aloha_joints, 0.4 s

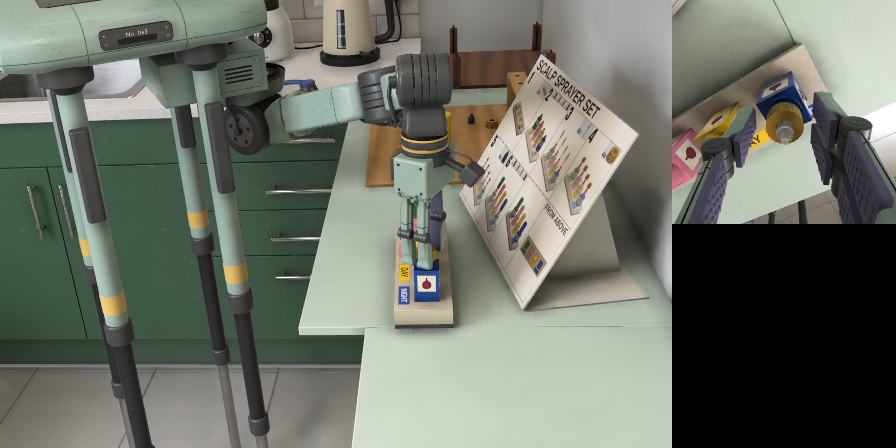R joints 59 107 78 52 -97 -110 124, 266 -633 1015, 0 0 -100, -85 -53 0, 44. Torso joints 604. Base. Camera -245 -1577 1585, 33 83 -44, 91 -40 -7
[1.032, 1.873, 1.369, 0.904, -1.696, -1.914, 2.167, 0.36, 0.604, 0.000, 0.000, 0.000]

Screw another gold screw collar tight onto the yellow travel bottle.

[1.028, 1.939, 1.316, 0.877, -1.711, -1.993, 2.130, 0.36, 0.604, 0.000, 0.000, 0.000]
